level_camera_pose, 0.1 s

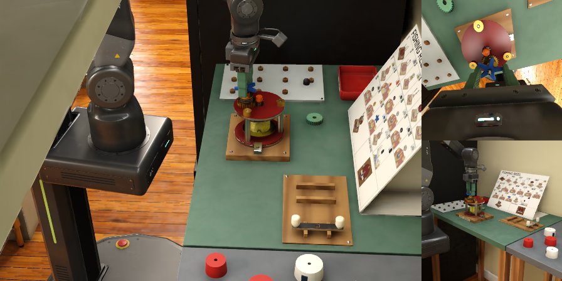R 49 887 1466, -1 100 0, -28 0 -96, 48. Base. Camera 1041, -2 58 81, 100 4 0
R512722617499600500472500404048 B500500500

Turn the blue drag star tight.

R512722617499600500461500408038
